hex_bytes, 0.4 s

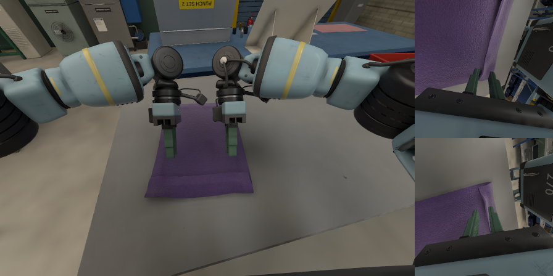R 63 313 238, 4 78 -62, 5 -62 -78, 22. L -93 312 232, 3 78 -62, 5 -62 -78, 22. Base. Head -3 48. Camera 379, 0 74 67, 100 0 0

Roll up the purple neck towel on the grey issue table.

7FB8448308AB8088077047FD84782C8AB7EB8126E9800800800800800
